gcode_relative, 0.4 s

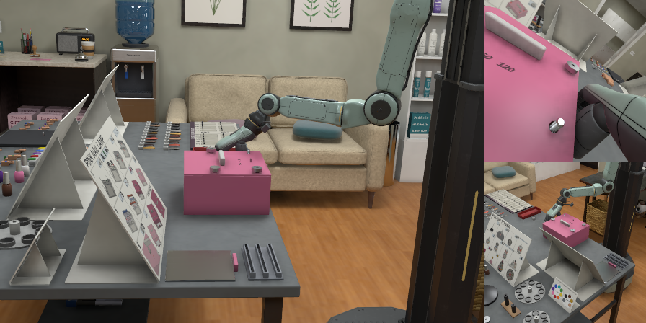R 561 -151 27, 0 5 -100, 99 -14 -1, 38, tips 19 28 149, 27 85 150, 5 85 150, -16 85 145. Base. Camera 698 1608 577, -10 -96 -27, -100 9 4

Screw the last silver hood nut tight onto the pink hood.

G91 G1 X-0.5 Y0.1 Z-6.8 A0.0 B0.0 C0.0 S36.9
M100 (thumb) -0.1 1.0 0.0
M100 (middle) 0.0 -1.1 0.8
